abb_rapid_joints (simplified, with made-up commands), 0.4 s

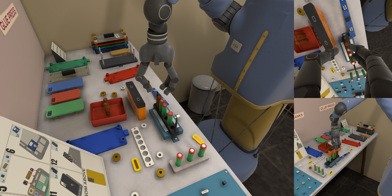R joints 133 13 -111 110 -66 35 30, 637 71 146, 1 0 -100, -92 40 -1, 33, tips 0 -24 176, 15 24 179, -15 39 178. Torso joints 490. Camera 842 524 530, -26 -70 -66, -93 37 -2
MoveAbsJ [132.7,13.3,-111.4,109.9,-65.8,34.8,29.6], v10, fine, tool0;
g_MoveTo 32.9;
Set_thumb [0.0,-23.7,176.4];
Set_index [15.2,24.5,178.6];
Set_middle [-15.2,38.8,177.9];
Set_torso [489.9];

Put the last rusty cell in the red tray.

MoveAbsJ [131.1,13.2,-111.0,112.1,-64.7,32.9,32.3], v80, fine, tool0;
g_MoveTo 32.8;
Set_thumb [0.0,-23.7,176.5];
Set_index [15.2,24.4,178.6];
